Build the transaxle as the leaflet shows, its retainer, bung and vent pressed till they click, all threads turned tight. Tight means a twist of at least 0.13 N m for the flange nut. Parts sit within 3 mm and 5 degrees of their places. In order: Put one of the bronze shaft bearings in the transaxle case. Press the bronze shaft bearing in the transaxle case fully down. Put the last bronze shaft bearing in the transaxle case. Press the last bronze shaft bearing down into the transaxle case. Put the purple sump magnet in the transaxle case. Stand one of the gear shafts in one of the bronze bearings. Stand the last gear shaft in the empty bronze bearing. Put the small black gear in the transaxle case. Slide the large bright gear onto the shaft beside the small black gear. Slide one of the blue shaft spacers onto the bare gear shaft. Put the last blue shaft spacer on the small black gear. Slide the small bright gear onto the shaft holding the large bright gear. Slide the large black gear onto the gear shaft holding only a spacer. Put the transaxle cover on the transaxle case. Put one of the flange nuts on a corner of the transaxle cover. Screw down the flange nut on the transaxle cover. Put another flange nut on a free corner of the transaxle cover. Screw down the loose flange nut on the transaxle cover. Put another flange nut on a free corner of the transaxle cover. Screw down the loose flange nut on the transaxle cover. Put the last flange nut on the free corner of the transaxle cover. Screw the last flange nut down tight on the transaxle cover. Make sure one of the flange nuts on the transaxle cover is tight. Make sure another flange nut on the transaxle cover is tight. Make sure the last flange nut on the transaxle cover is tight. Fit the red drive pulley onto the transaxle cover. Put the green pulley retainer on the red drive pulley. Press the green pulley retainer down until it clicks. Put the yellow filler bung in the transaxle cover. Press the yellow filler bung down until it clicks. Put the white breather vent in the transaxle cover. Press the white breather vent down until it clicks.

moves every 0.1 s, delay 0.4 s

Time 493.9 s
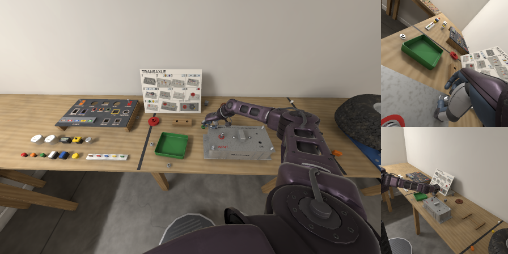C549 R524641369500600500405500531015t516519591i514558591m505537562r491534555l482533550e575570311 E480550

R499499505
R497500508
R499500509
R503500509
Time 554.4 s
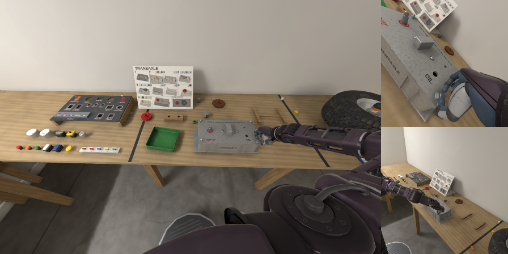C549 R587637346500600500479500598007t515522590i517548592m505537554r491535548l482535544e607550275 E480550

Rt499495501i500505500
Rt500498500i499508500m500500502r500500502l500500501
Rt500503500i498506500m500500505r500499504l500498502
Rm500500505r500500503l500499502
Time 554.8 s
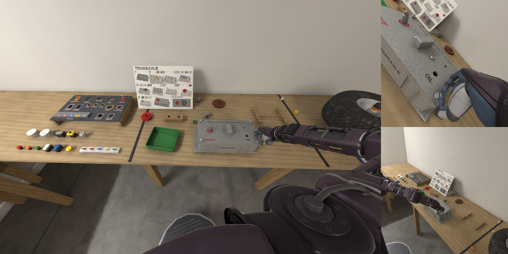C549 R587638346500600500479500598009t515521590i517549592m505537554r491535548l482535544e607550275 E480550

R498500499m500500505r500500503l501498503
Rr500500502
Rm500500502l501499502
Rr500500502
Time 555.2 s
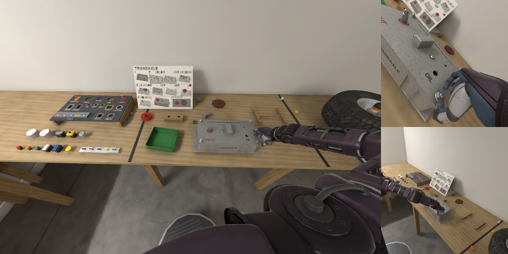C549 R587638346500600500480500598016t514518591i516557592m505537556r491535550l482534545e607550275 E480550

Rr500500501l500500501
hold
Rr500499501l500500501
R498500500
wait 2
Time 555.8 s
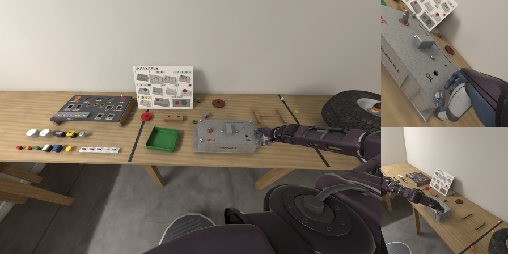C549 R587638345500600500479500598014t514521590i515558592m505537562r492534554l482532549e607550275 E480550

R490502493
R483502487
R490500486
R502500487
R506500495m500500501
R505500503
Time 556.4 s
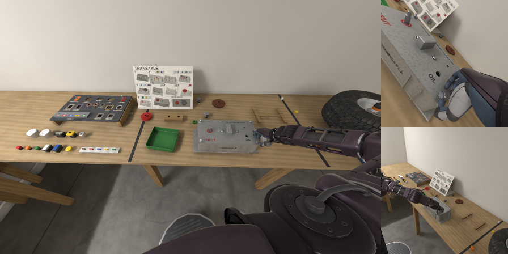C549 R584639344500600500479500598014t514521590i515558592m505537562r492534555l482532549e607550275 E480550

R506500506i499499500
R508501505
R510501502
R510501499i499498499
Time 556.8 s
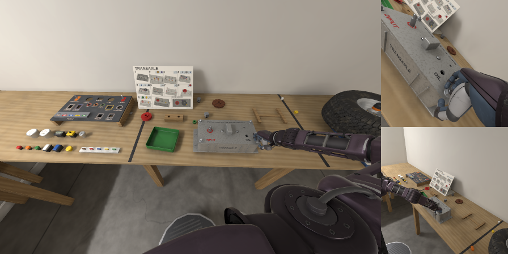C549 R585638341500600500479500598014t514521590i515558592m505537562r492534555l482532549e608549273 E480550

R509501495
R507501494
R505501502
R503501512i500496499
